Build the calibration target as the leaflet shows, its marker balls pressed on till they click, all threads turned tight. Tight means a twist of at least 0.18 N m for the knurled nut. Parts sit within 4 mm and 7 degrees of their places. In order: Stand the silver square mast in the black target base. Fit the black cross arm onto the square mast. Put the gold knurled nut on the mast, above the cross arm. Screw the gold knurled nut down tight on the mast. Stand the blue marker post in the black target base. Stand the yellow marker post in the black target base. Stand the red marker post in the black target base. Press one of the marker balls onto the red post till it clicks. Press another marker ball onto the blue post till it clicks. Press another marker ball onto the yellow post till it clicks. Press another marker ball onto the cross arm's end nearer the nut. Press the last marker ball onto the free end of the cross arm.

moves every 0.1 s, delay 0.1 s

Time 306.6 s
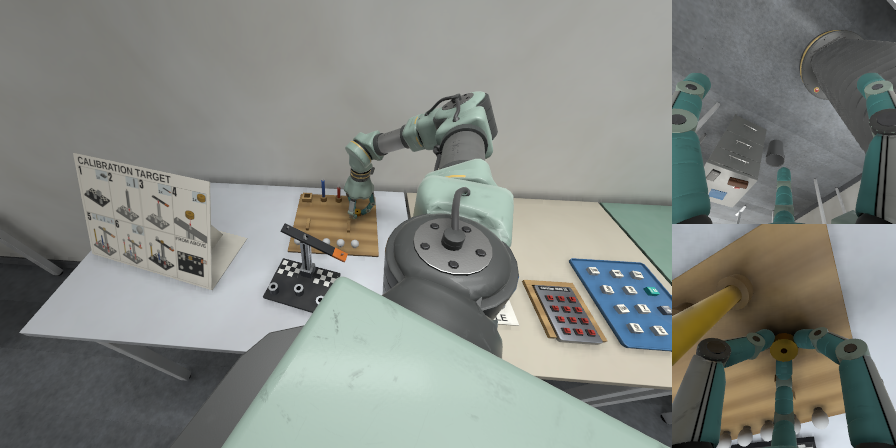C548 R520653403500600500552499415023t500481646i517510646m483510646e563555363 L394552216500600500552500585142t500582647i571459647m429459647e392518150 E441548

R499486497
R496478492501499501500t500509496
R490471483500498501500m512493494
R483463471500497500500t500510496i489493495
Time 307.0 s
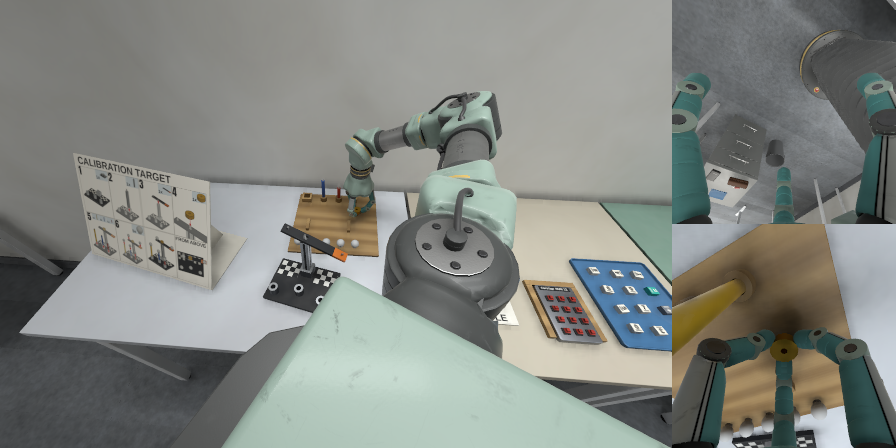C548 R519650402500600500553500415022t500481646i517510646m483510646e564554362 L394552216500600500552500585142t500582647i571459647m429459647e392518150 E441548

R476458461500496500500
R473456454500495500500t500511495i488492494m513492493
R470455450500495500500t500512494i486491492m515491492
R469456448500496500500
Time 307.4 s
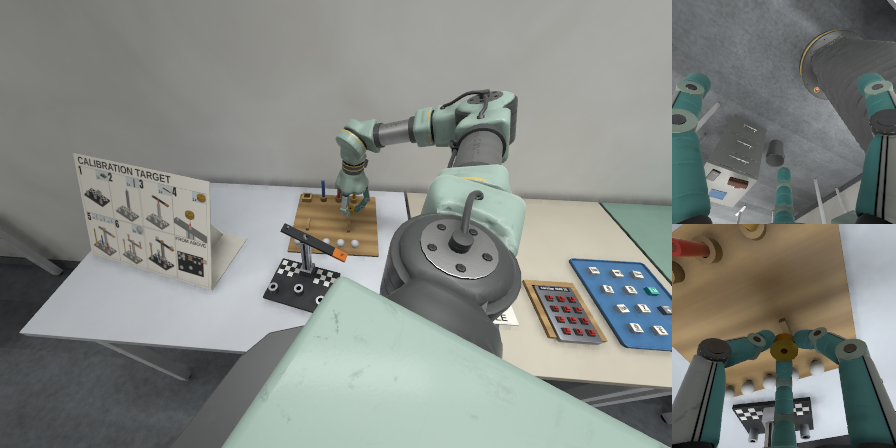C548 R512638391500600500556500417022t500481646i516510646m483510646e570553359 L394552216500600500552500585142t500582647i571459647m429459647e392518150 E441548

R468456448500496500500
R469457448500496500500
R469457448500495500500
R469457447500495500500
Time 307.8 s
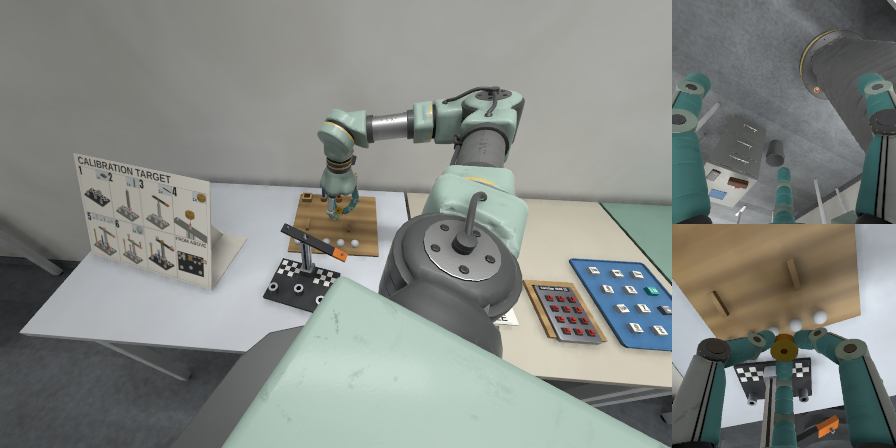C548 R502625376499600500560500420022t500482646i516510646m483510646e570552359 L394552216500600500552500585142t500582647i571459647m429459647e392518150 E441548

R469457447499495500500
R469457447500496500500e468487514 Le499501501
R469458448500496500500
R471463452500496499500
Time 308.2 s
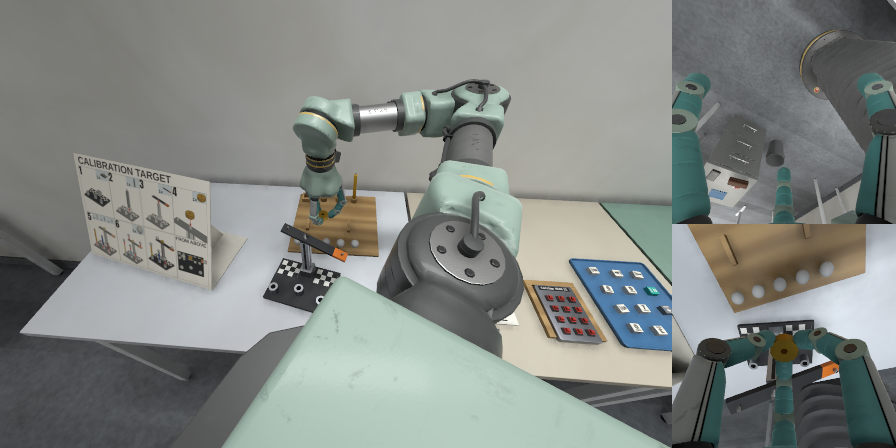C548 R493612360499600500564500423022t500482646i516510646m483510646e565550362 L394552216500600500552500585142t500582647i571459647m429459647e392518150 E441548

R475469456500495499500
R482482466499496499500
R487491475499496500500
R493497485
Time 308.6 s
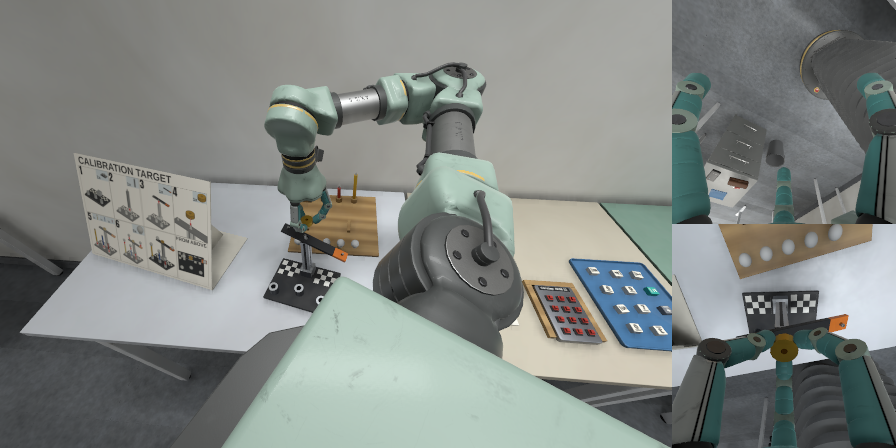C548 R485604347500600500567500426022t500482646i516510646m483510646e554545366 L394552216500600500552500585142t500582647i571459647m429459647e392518150 E441548

hold
hold
hold
hold
R501508499501500502500
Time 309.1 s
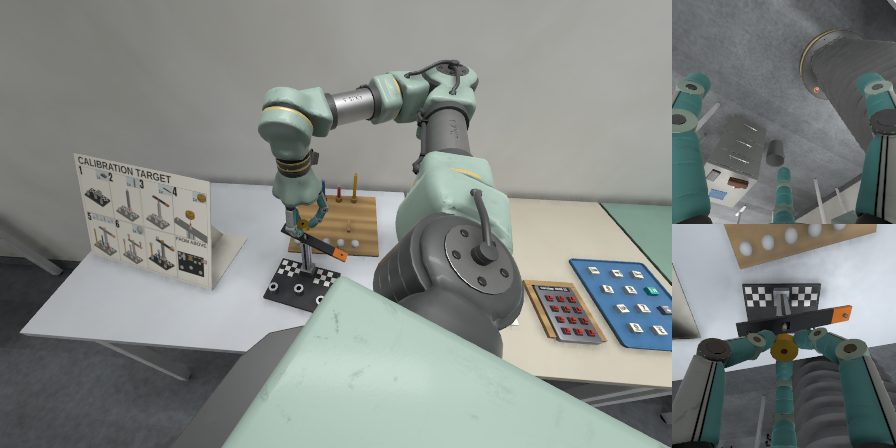C548 R483603345500600500568500427022t500482646i516510646m483510646e550544367 L394552216500600500552500585142t500582647i571459647m429459647e392518150 E441548

R502517500502500504500
R503517499
R503511500501500503500t500512494i487490493m516492492
R502504499
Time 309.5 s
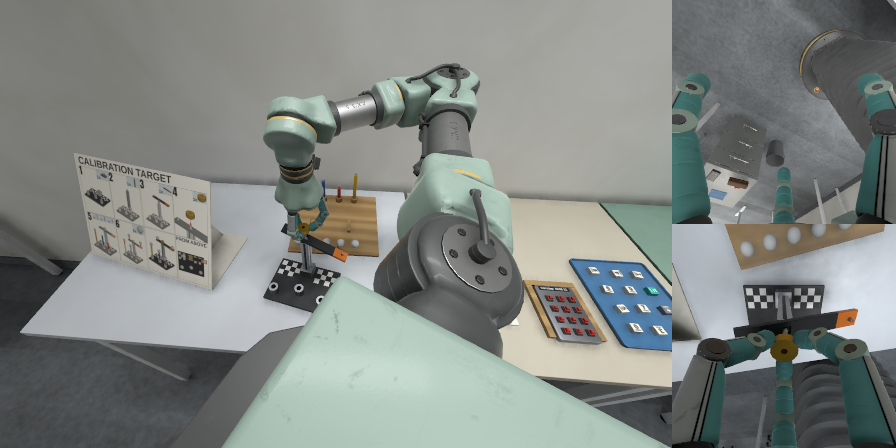C548 R484607345497600501568502427022t500482646i516510646m483510646e552546367 L394552216500600500552500585142t500582647i571459647m429459647e392518150 E441548

hold
hold
hold
hold
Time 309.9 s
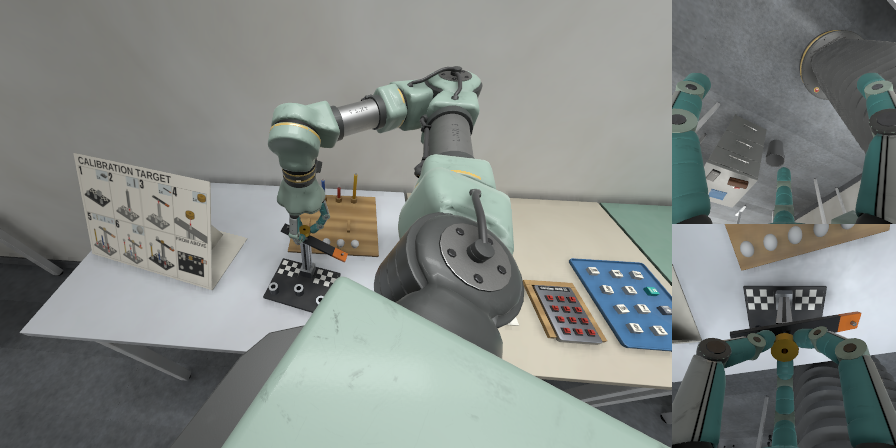C548 R484609345496600501568503427022t500482646i517509646m484511646e553546367 L394552216500600500552500585142t500582647i571459647m429459647e392518150 E441548

hold
hold
R501499500
Ri485492492m514490492
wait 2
R501499499
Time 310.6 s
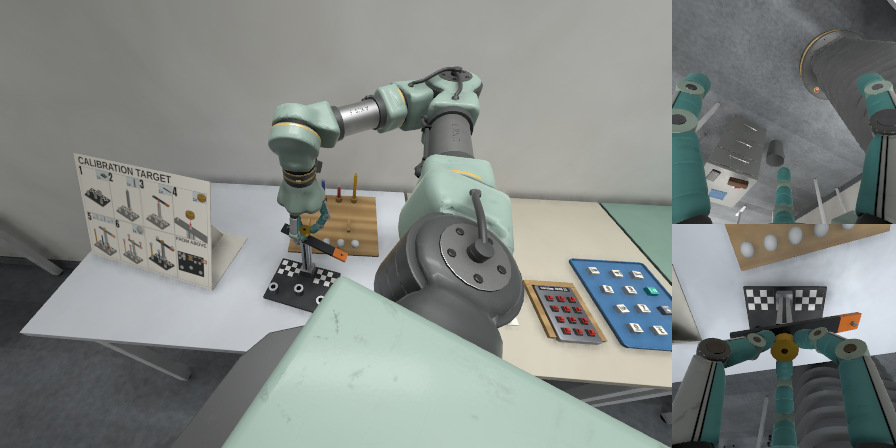C548 R484609345496600501568503427022t500482646i516510646m484510646e553546367 L394552216500600500552500585142t500582647i571459647m429459647e392518150 E441548

R501501499
R501503499
R501505499
R501506499
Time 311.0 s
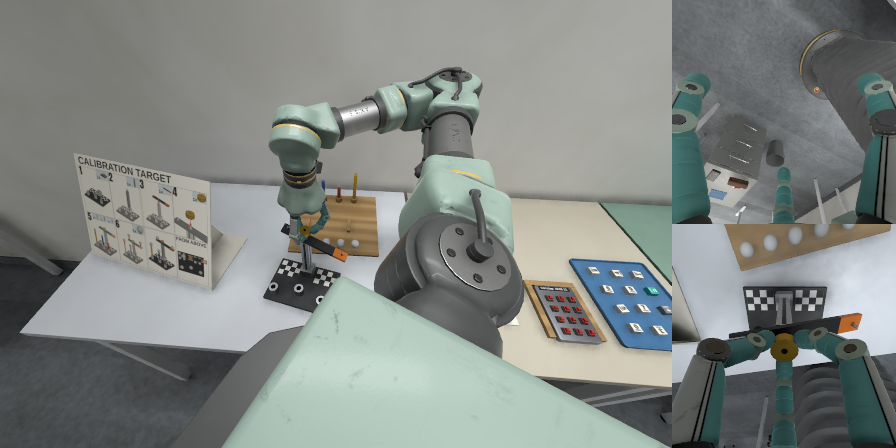C548 R484610345496600501568504427022t500482646i516510646m484510646e553547367 L394552216500600500552500585142t500582647i571459647m429459647e392518150 E441548

R501507499
R500507499
R500506499
Ri487491493m515492492
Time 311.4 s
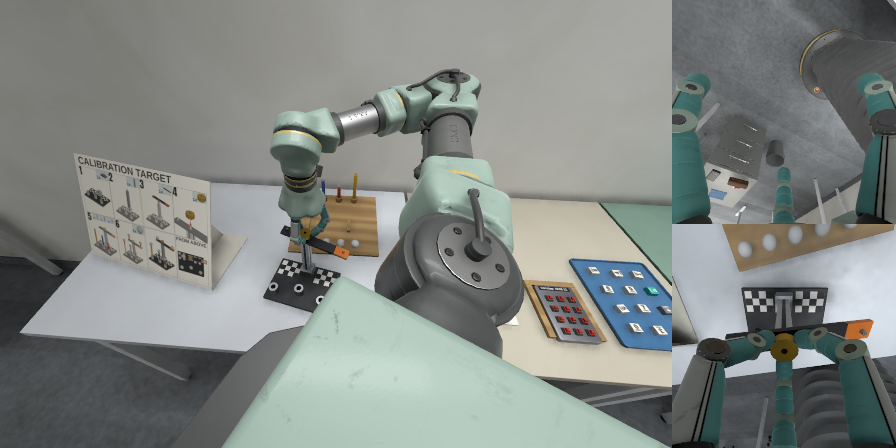C548 R484612345496600501568503427022t500482646i516510646m484510646e553547367 L394552216500600500552500585142t500582647i571459647m429459647e392518150 E441548

hold
R501499499
hold
hold
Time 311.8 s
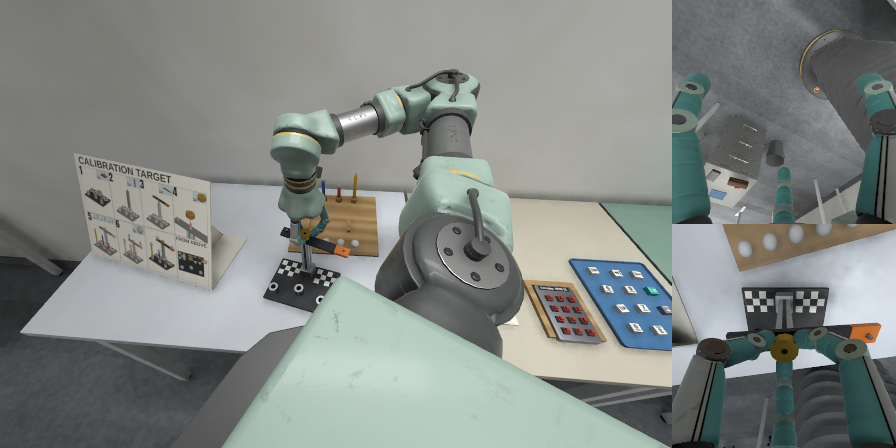C548 R484612345496600501568504427022t500482646i516510646m484510646e553547367 L394552216500600500552500585142t500582647i571459647m429459647e392518151 E441548

hold
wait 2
R500499499500510500500
R500499499499521500500
R500499499499541500500
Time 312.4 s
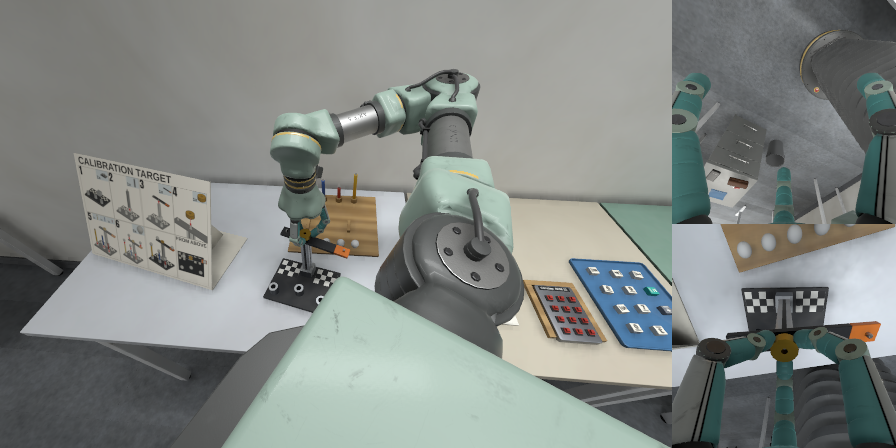C548 R484612345496600501565503424022t500482646i517509646m484510646e553547367 L394552216500600500552500585142t500582647i571459647m429459647e392518150 E441548

R500498499498557501500
R500498499498569501500
R500498499497574501500
R500498499497577501500
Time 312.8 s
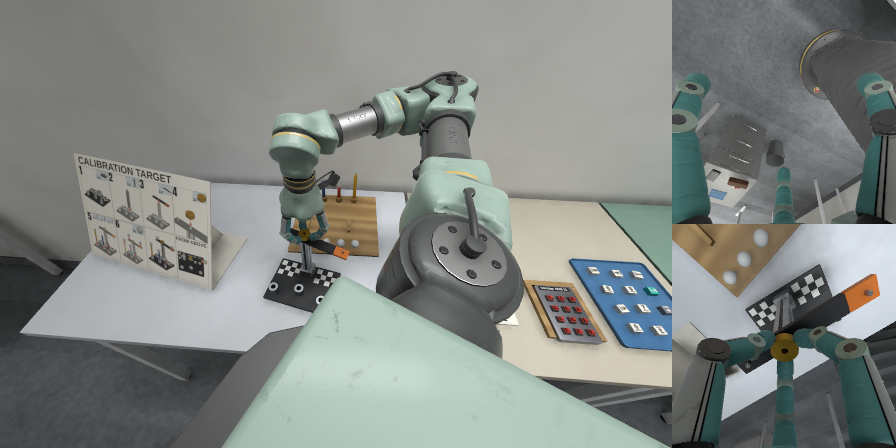C548 R483612345496600501513502401022t500482646i517509646m484511646e552548367 L394552216500600500552500585142t500582647i571459647m429459647e392518150 E441548

R500498499497578501500e498501500
R500498499497578501500t501513494i485493493m512486492
R500497499497578501500t501513494i486494493m509482492
R500497499497578501500
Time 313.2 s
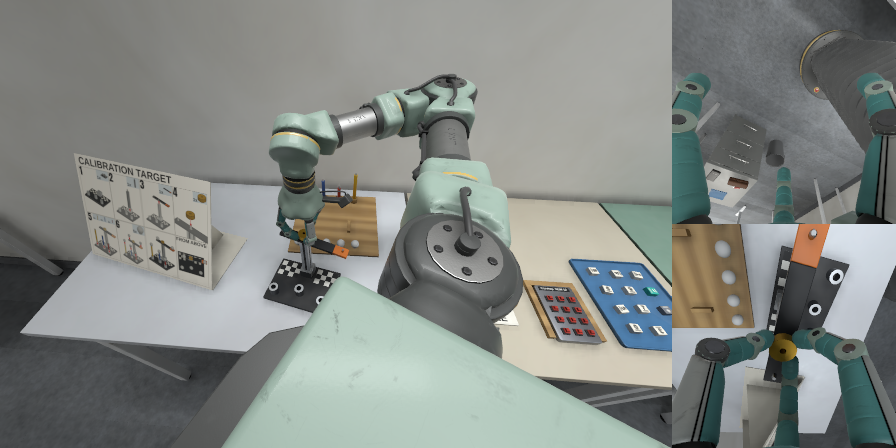C548 R483613345496600501436498423022t500480646i515509646m488514645e552549367 L394552216500600500552500585142t500582647i571459647m429459647e392518150 E441548

R500497499497575501500t501514494i489493494m508483493
R500497499498556500500
R500498499499533500500
hold
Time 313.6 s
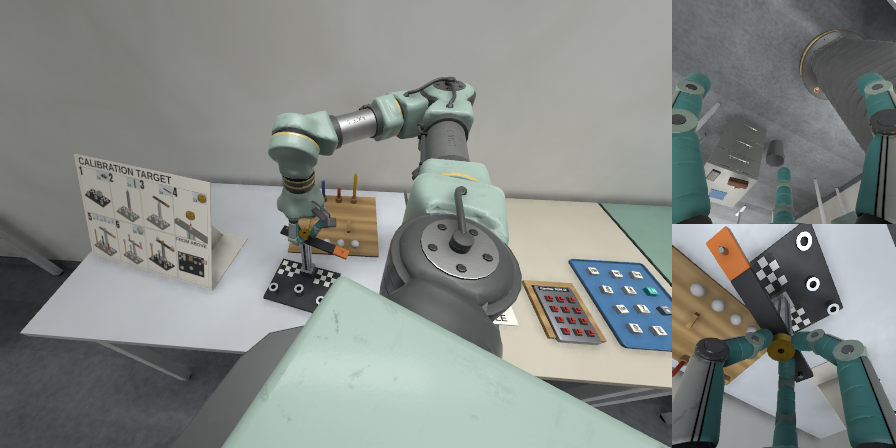C548 R483612345496600501401496484021t500479647i514509645m485512646e552551367 L394552216500600500552500585142t500582647i571459647m429459647e392518150 E441548

Rt501515493i492493495m509484492
hold
R501498498
Rt501516493m509483492
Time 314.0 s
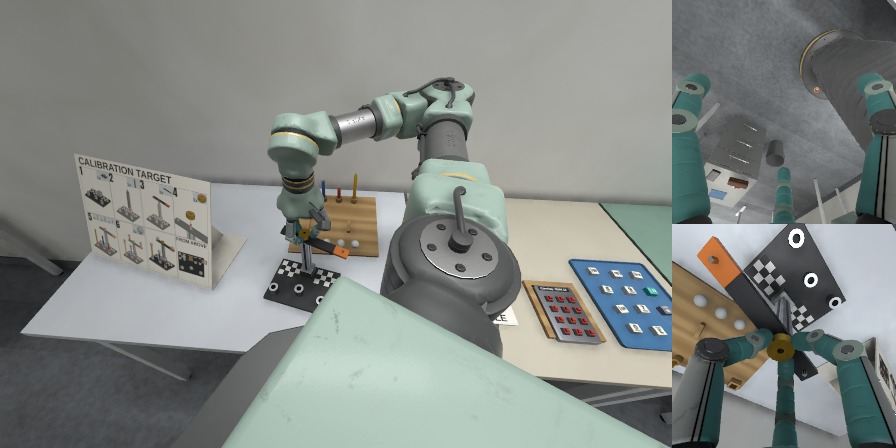C548 R483612345496600501400497492021t500479647i514509645m485511646e552551367 L394552216500600500552500585142t500582647i571459647m429459647e392518150 E441548

Rt501512495i494495497m509491495
R501497499500498500500t500504498i498498499m503496498
R501496499500496500500t500499500i501500500m500501500
R501496499501489500500t500498500i502501500m498501500
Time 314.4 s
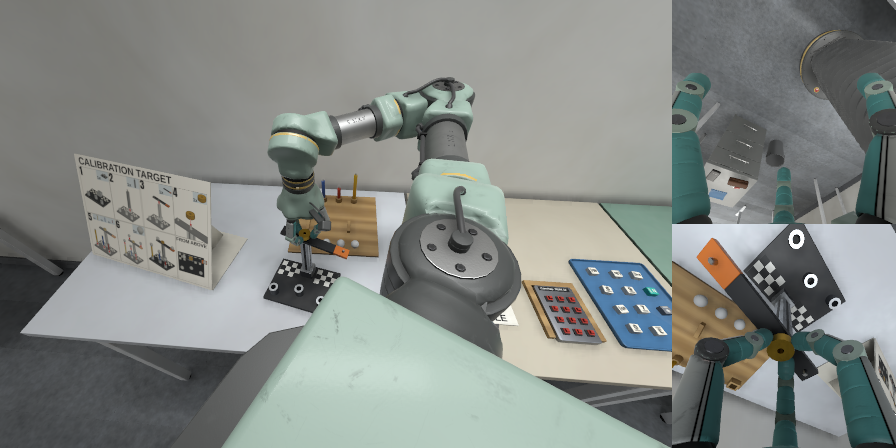C548 R483612345496600501400497491023t500478647i514509645m484512646e552551367 L394552216500600500552500585142t500582647i571459647m429459647e392518150 E441548

R501496499501480500500t500497500i503502500m497501500
R501496499502462500500t500497500i504502500m497501500e499495500 Le500500501
R501497499502446500500t500497500
R500498499502433499500t500499500
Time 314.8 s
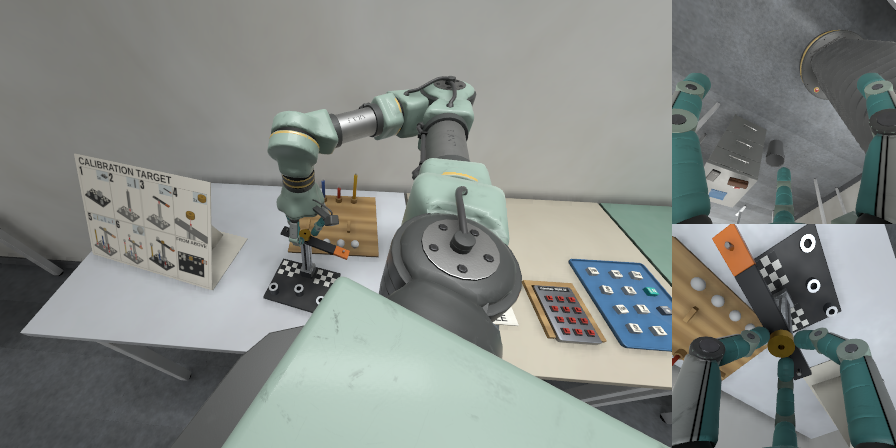C548 R483611345496600501406497467030t500475647i517511646m481513646e552550367 L394552216500600500552500585142t500582647i571459647m429459647e392518150 E441548

R501499499503427499500
R501499499503424499500i502501500m499500500
R501499499503423499500m498500500
R501498499503423499500
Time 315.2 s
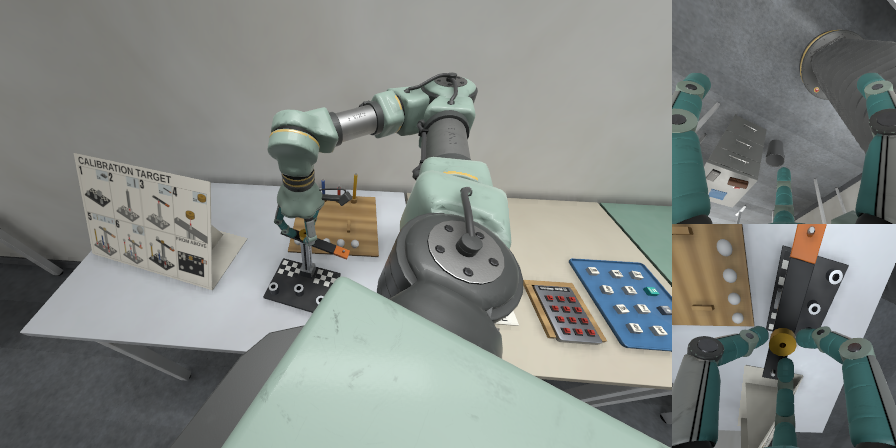C548 R483611345496600501455499411032t500474647i519512646m480514646e552549367 L394552216500600500552500585142t500582647i571459647m429459647e392518150 E441548

R501498499503423499500i502501501e498495500
R500499499503423499500
R500499499503423499500
R500499499503423499500i501500500
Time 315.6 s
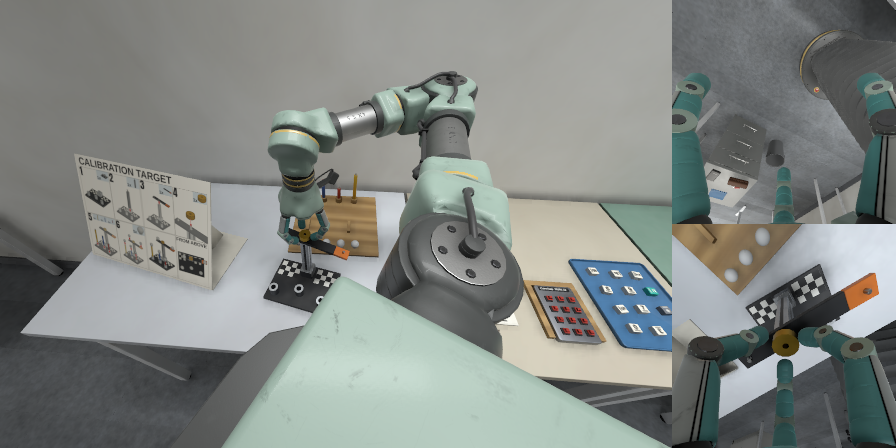C548 R483612345496600501534502406035t500474647i521513646m478514647e552548367 L394553216500600500552500585142t500582647i571459647m429459647e392518150 E441548

R501499499503423499500i501500500m499499500
R501498499503423500500i501500500
R501498499503423500500e499495500 Le500500501
R501498499503423500500
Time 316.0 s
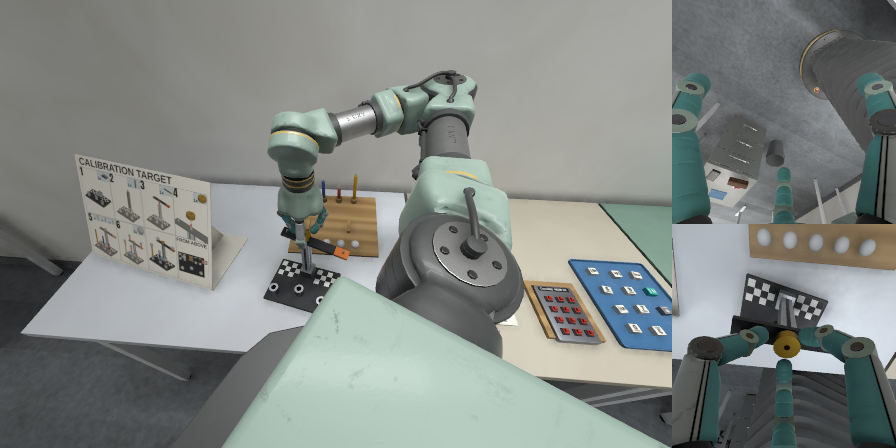C548 R483612345496600501592504461035t500474647i522513646m478513647e552548367 L394553216500600500552500585142t500582647i571459647m429459647e392518150 E441548

R501499499503423499500
R501499499503423499500
R501499499503423499500
R500498499503423499500
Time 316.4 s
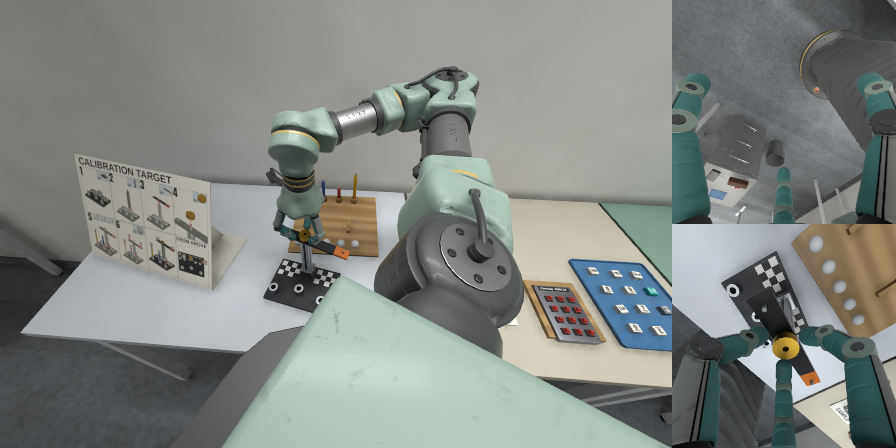C548 R483611345496600501592503540035t500474647i522513646m478513647e552546367 L394552216500600500552500585142t500582647i571459647m429459647e392518150 E441548

R500498499503423499500e496493500
R501498499503423499500
R501498499503423499500
R501498499503423499500
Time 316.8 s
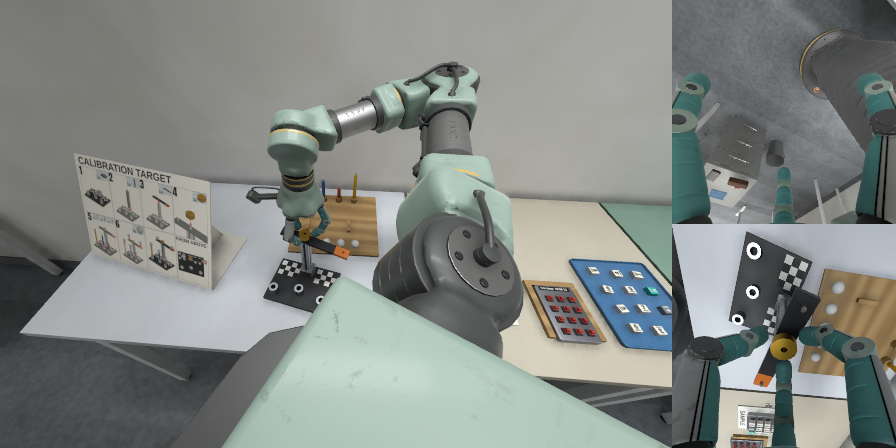C548 R483611345496600501534500594035t500474647i522513646m478513647e552545367 L394552216500600500552500585142t500582647i571459647m429459647e392518150 E441548

R501499499503423499500
R501500499503423499500
R501501499503423499500
R501501499503422499500e496494500
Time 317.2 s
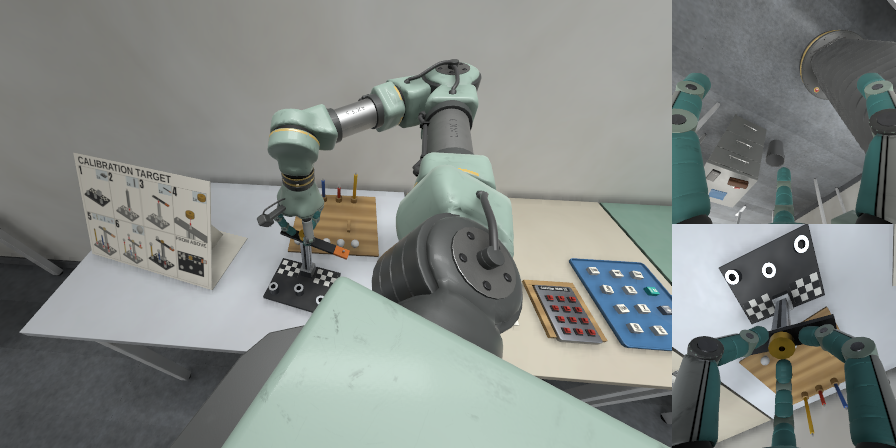C548 R483611345496600501454497589035t500474647i522513646m478513647e552544367 L394552216500600500552500585142t500582647i571459647m429459647e392518150 E441548

R500501499503426499500
R500500499502445499500
hold
R501499500500486500500
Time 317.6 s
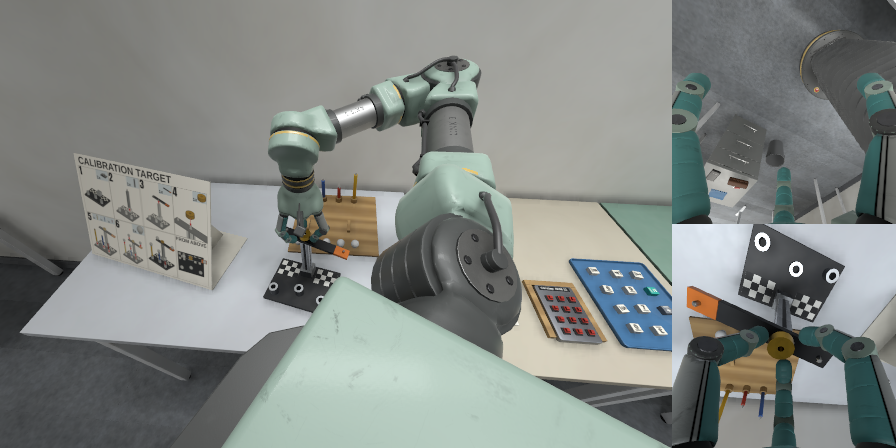C548 R483611345496600502407496537035t500474647i522513646m478513647e551543367 L394552216500600500552500585142t500582647i571459647m429459647e392518150 E441548

hold
hold
hold
hold
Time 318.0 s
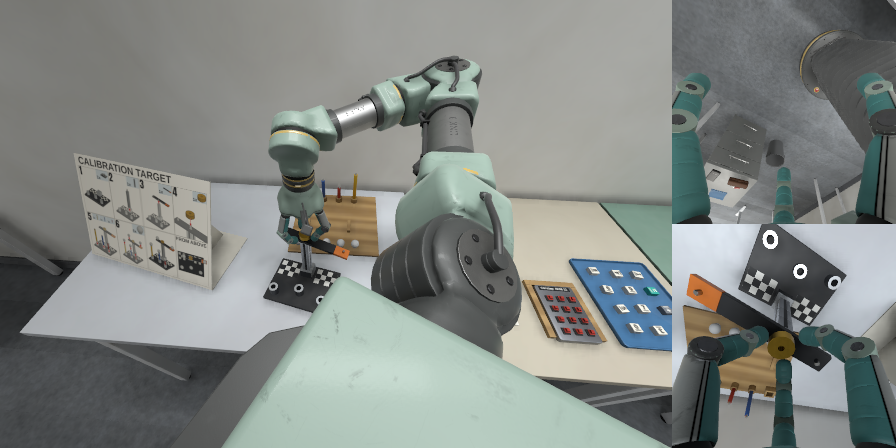C548 R483612345496600501405496530035t500474647i522513646m478513647e551543367 L394552216500600500552500585142t500582647i571459647m429459647e392518150 E441548

R500498499500501500500t500505499i497498500m504498500
R500499499500502500500t500506499i496498500
R501499499500504500500t500506500i496498500m504498500
R501499499500506500500t500505500i496498500m504498500
R501499499500513500500t500501499i498498499m503498499
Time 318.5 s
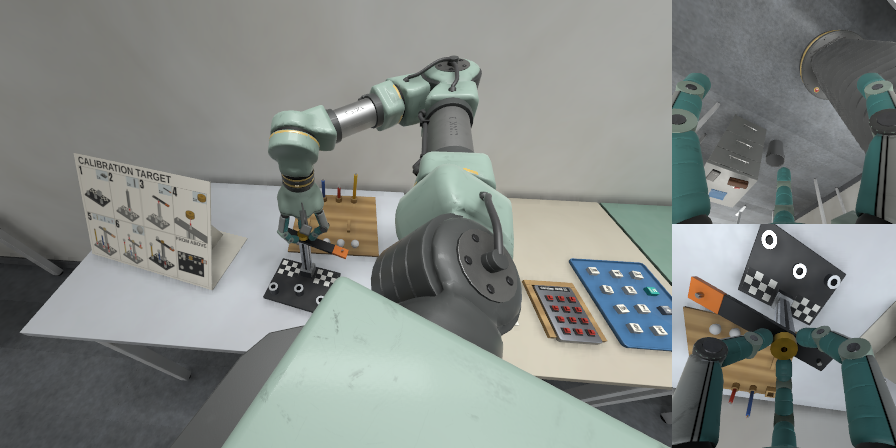C548 R483612345496600501405496531027t500479646i519511646m481511647e551543367 L394552216500600500552500585142t500582647i571459647m429459647e392518150 E441548

R501499499500522500500t500505497i492495496m509495496
R501499499499539500500t500510495i486492492m514491492
R501498499498555501500t500512495i484492492m515491492
R501498499497567501500
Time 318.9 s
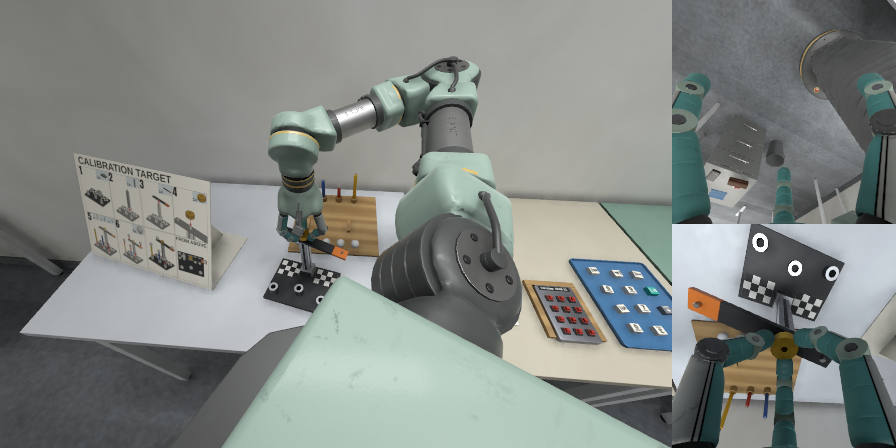C548 R483612345496600501413496550023t500481646i518509646m484510646e551543367 L394552216500600500552500585142t500582647i571459647m429459647e392518150 E441548

R501498499497572501500i485494493m513491493
R501498499497575501500m513490493
R500498499498576501500e498501501
R501498499498576501500
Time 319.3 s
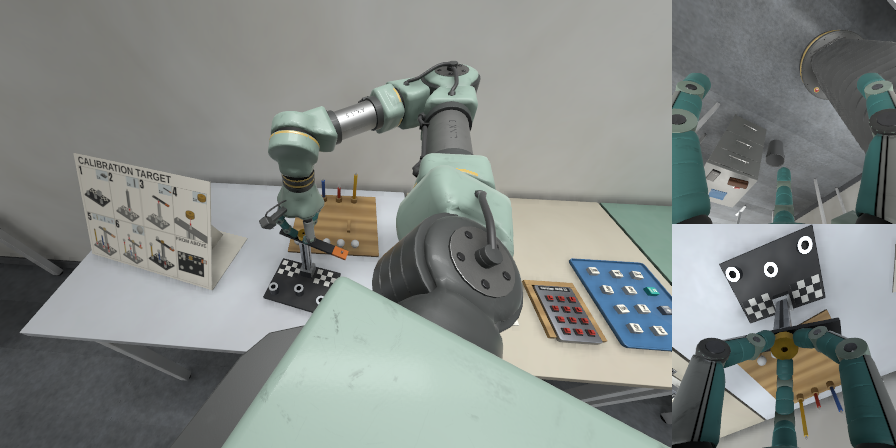C548 R483612345496600501468498595022t500482646i517509646m484510646e552545367 L394552216500600500552500585142t500582647i571459647m429459647e392518150 E441548

R500498499498576501500
R501498499497576501500
R501498499497576501500
R501498499497576501500
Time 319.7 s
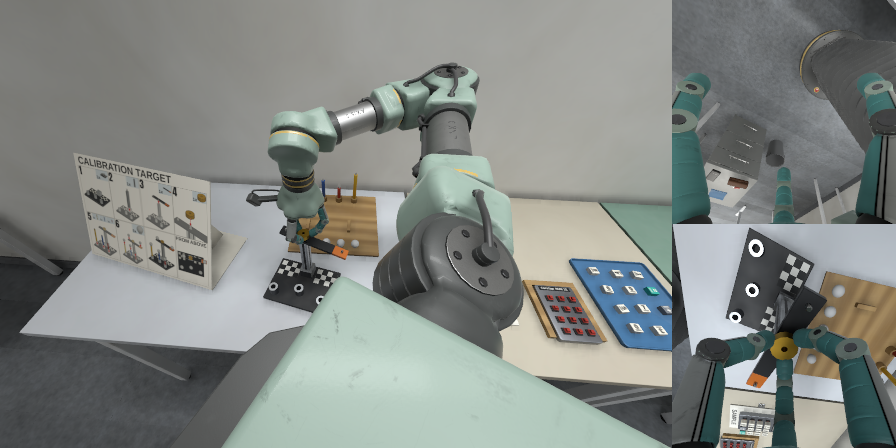C548 R483612345496600501546500589022t500481646i517509646m484510646e552545367 L394552216500600500552500585142t500582647i571459647m429459647e392518150 E441548

R501498499497576501500e499500500
R500498499498576501500i484494493m512489493
R500498498498577501500
R500498498498577501500
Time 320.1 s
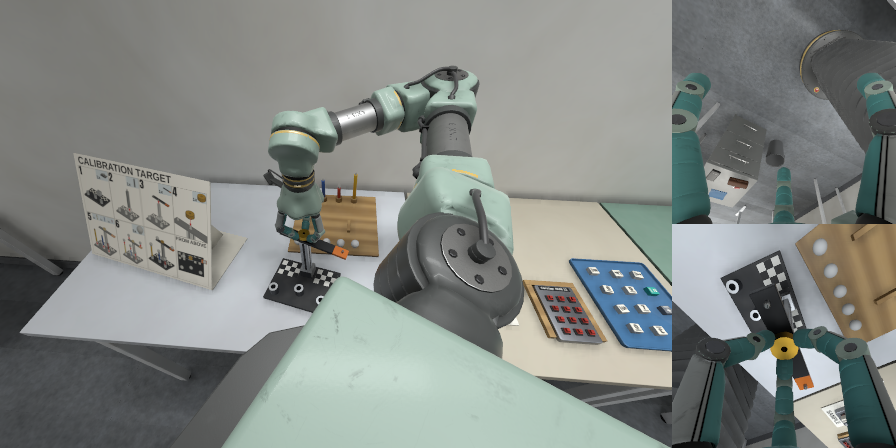C548 R483612345496600501596503528022t500481646i517509646m484510646e552546367 L394552216500600500552500585142t500582647i571459647m429459647e392518150 E441548

R501498498497576501500
R501498499497576501500
R501498499497576501500
R501499499497576501500
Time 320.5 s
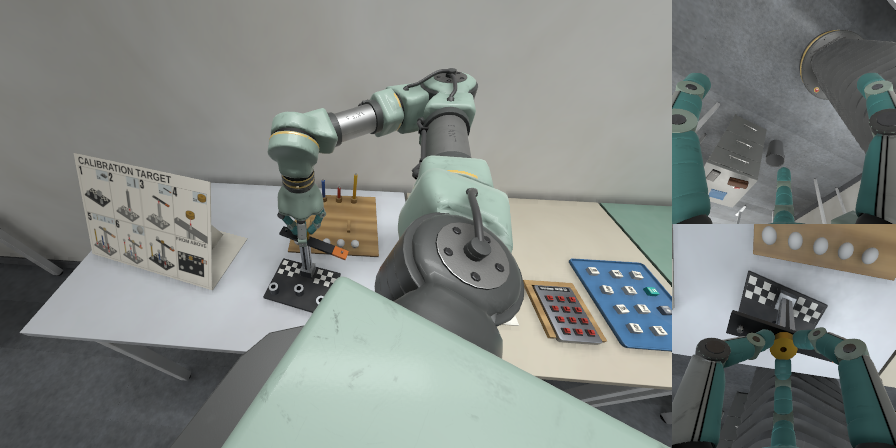C548 R483612345496600501586504450022t500481646i516509646m483509646e552547367 L394552216500600500552500585142t500582647i571459647m429459647e392518150 E441548

R501499499497576501500i487494493m514491492e499500499
R501498499497576501500
R501498499498576501500
R500498499497577501500
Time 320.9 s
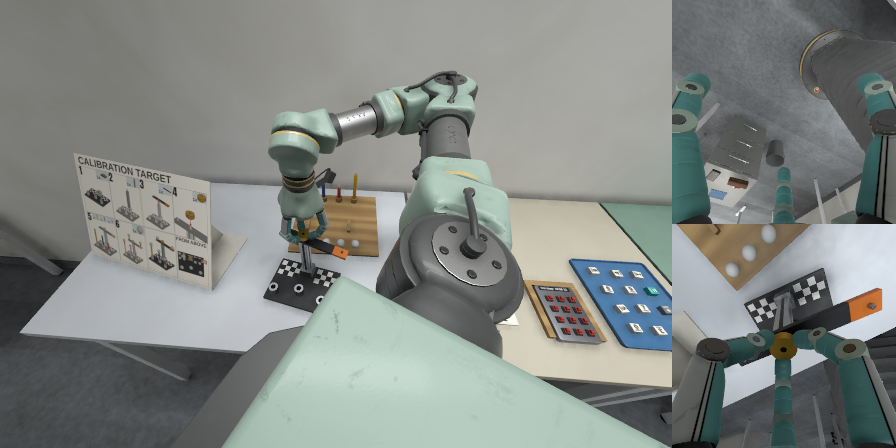C548 R483612345496600501524502403022t500481646i516509645m483509646e552548367 L394552216500600500552500585142t500582647i571459647m429459647e392518150 E441548

R500498499497577501500
R500498499497576501500
R501499499497576501500
R501499499497576501500
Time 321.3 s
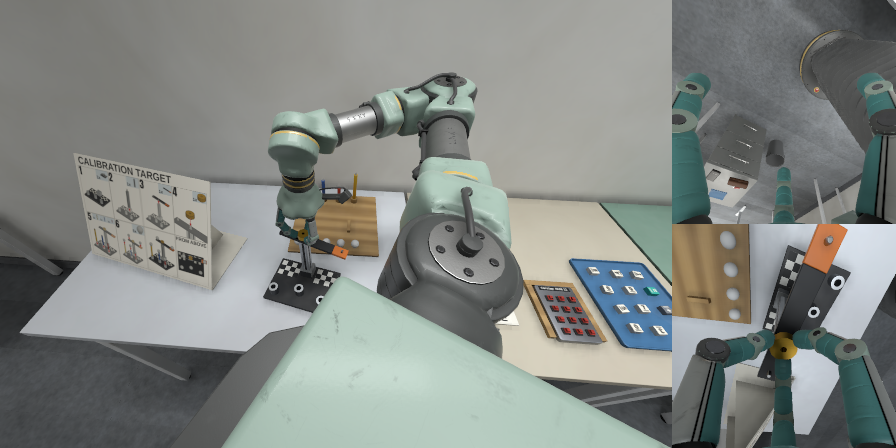C548 R483612345496600501446499416022t500481646i516509645m483509646e552549367 L394552216500600500552500585142t500582647i571459647m429459647e392518150 E441548

R501498499497573501500e498501502
R501498499498554500500
R501498499499532500500
hold
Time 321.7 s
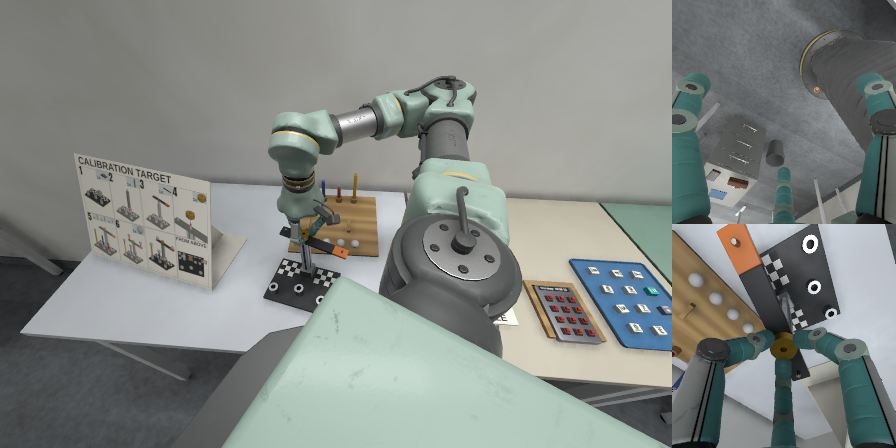C548 R483612345496600501403496476022t500481646i516509646m483509646e552550367 L394552216500600500552500585142t500582647i571459647m429459647e392518150 E441548

hold
hold
hold
R501498499500498500500t500509496i490494495m511493494
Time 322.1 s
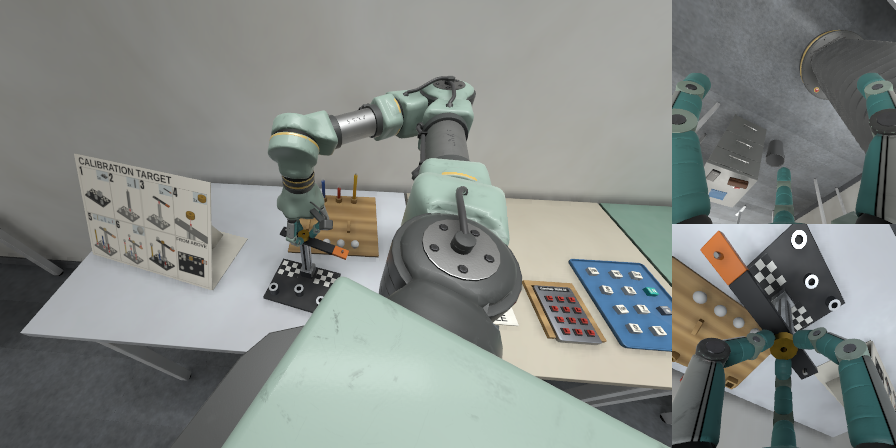C548 R483612345496600501401497488022t500481646i516509646m483509646e552550367 L394552216500600500552500585142t500582647i571459647m429459647e392518150 E441548

R501497499500495500500t500503499i497498499m504498499
R500496499501489500500t500499500i501500500m499500500
R500496499501480500500t500498500i501501500m498501500
R500496499502463500500t500497500i502502500m497501500
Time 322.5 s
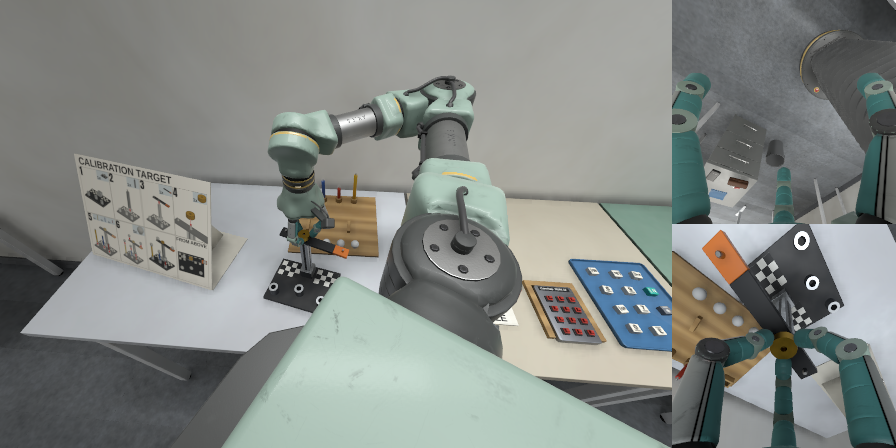C548 R483612345496600501402497481025t500479646i518510646m482510647e552550367 L394552216500600500552500585142t500582647i571459647m429459647e392518150 E441548

R501497499502446500500t500497500i503502500m497502500
R501498499502434499500
R501499499503427499500t500498500
R501499499503425499500t500498500i502501500m499501500e497495501 Le500500501
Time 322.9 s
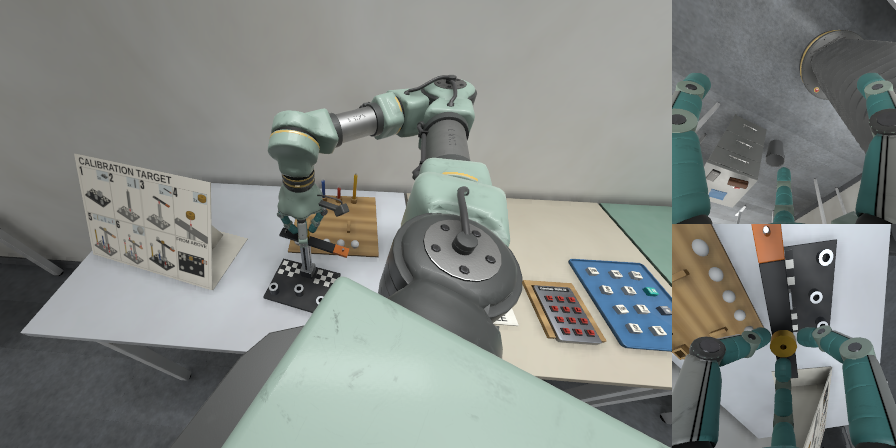C548 R483611345496600501426498433032t500476646i520512646m479511647e552550367 L394552216500600500552500585142t500582647i571459647m429459647e392518150 E441548

R501499499503424499500m499501500
R500498499503423499500
R500499499503423499500
R500499499503423499500m500501500
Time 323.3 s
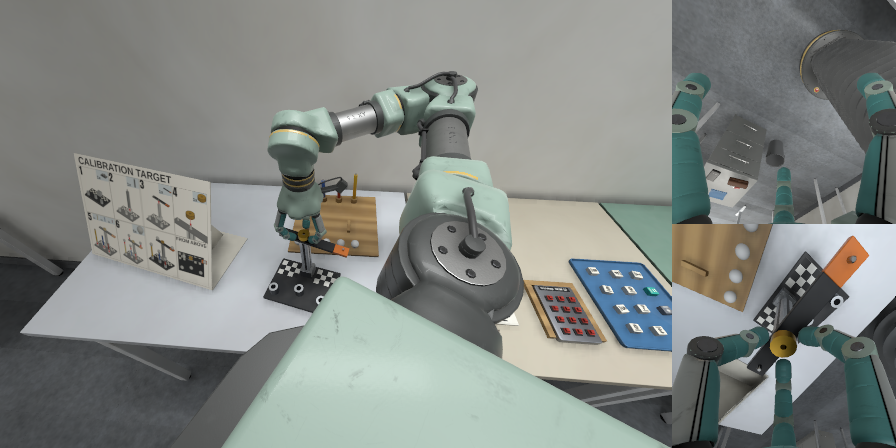C548 R483611345496600501497501400035t500475646i522513646m478512647e552548367 L394552216500600500552500585142t500582647i571459647m429459647e392518150 E441548

R501499499503424499500
R501498499503424499500
R501498499503423499500e499495500
R501499499503423499500
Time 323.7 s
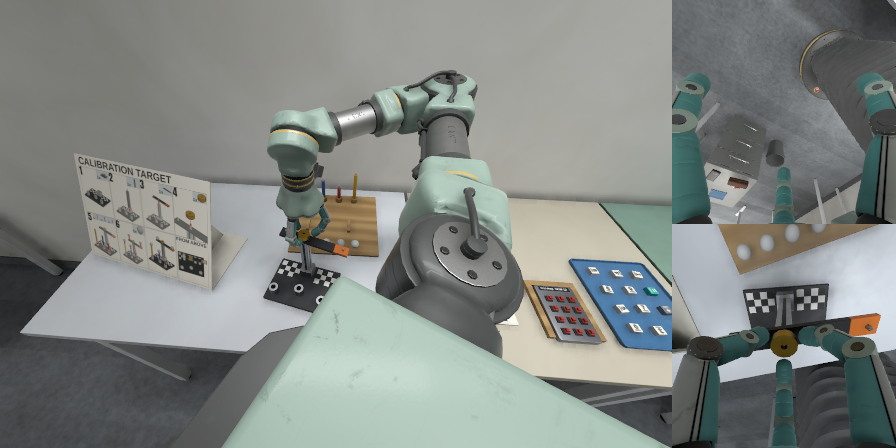C548 R483611345496600501570503429035t500475646i522513646m478513647e552548367 L394552216500600500552500585142t500582647i571459647m429459647e392518150 E441548

R501499499503423500500
R501499499503423499500
R501498499503423499500
R500498499503423499500
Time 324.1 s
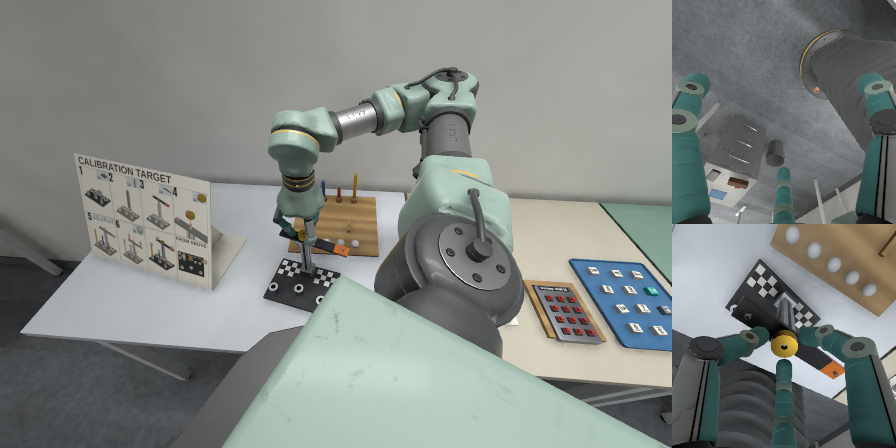C548 R483611345496600502600504503035t500475646i522513646m478513647e552547367 L394552216500600500552500585142t500582647i571459647m429459647e392518150 E441548

R500499499503424499500e497493500
R501499499502424499500
R501499499503424499500
R501499499503423499500
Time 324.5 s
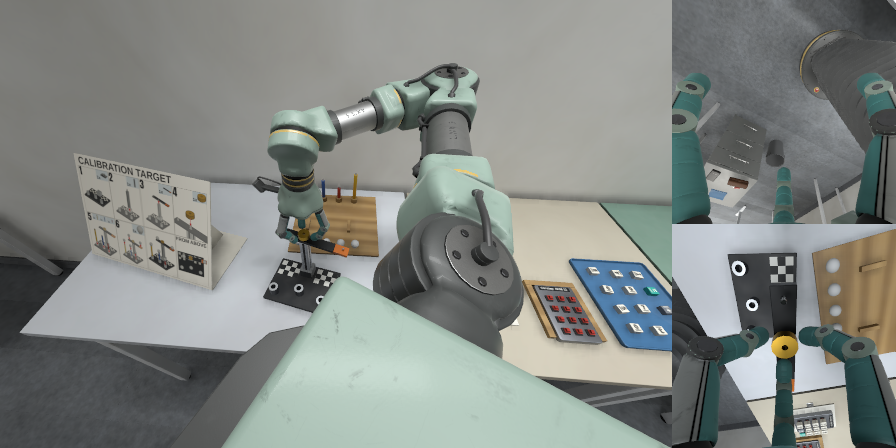C548 R483611345496600501567502574035t500475646i522513646m478513647e552545367 L394552216500600500552500585142t500582647i571459647m429459647e392518150 E441548

R501499499503423499500
R500498499503423499500
R501499499503423499500
R501499499503424499500
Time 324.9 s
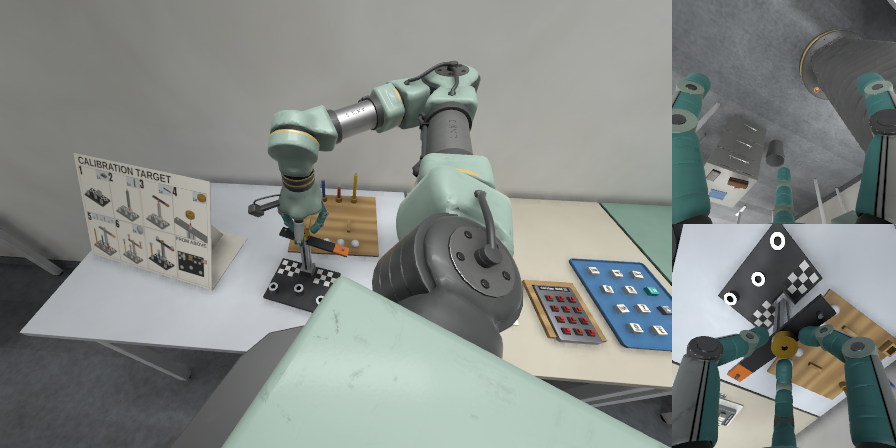C548 R483611345496600502492498600035t500475646i522513646m478513647e552544367 L394552216500600500552500585142t500582647i571459647m429459647e392518150 E441548

R501500499503424499500e497495500
R501500499503424499500
R500501499503427499500
R500501499502446499500
